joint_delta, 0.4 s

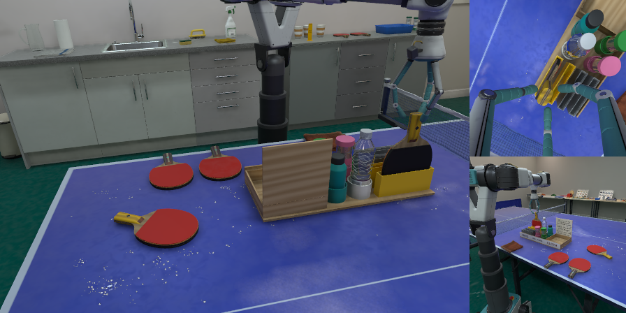R joints 90 13 -97 45 -88 84 51, 706 -58 248, 4 -3 -100, -94 34 -5, 44, tips 0 -28 200, 25 14 200, -25 14 199. Torso joints 451. Base. Camera 1212 -918 576, -78 45 -44, 52 85 -4

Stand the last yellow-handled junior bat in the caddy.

R523595502644500513542504t500498500i501502500m498501500 B500500500
